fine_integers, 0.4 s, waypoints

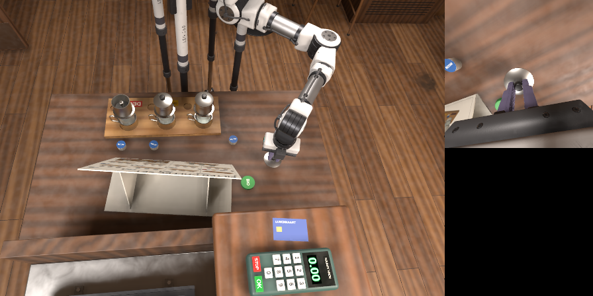R 768 -116 70, 1 0 -100, 64 77 1, 17. Base. Camera 1013 -539 973, -36 28 -89, 49 87 7
76795,-11598,7014,10661,29446,49,1664,0,0,0

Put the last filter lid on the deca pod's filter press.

69365,-22282,13146,10677,29475,65,1171,5,-6,0
